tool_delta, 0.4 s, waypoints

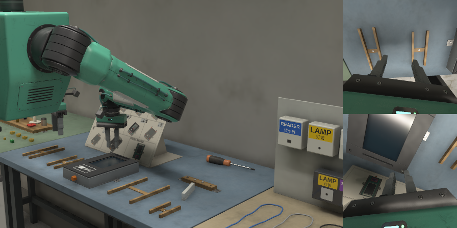R -234 555 1796, 0 100 0, -98 0 18, 22. L -464 518 1868, -1 100 0, 51 1 -86, 60. Base. Camera 638, 0 23 97, 100 0 0

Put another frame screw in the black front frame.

R559368494501500471500 L500501500500500500500 B500500500
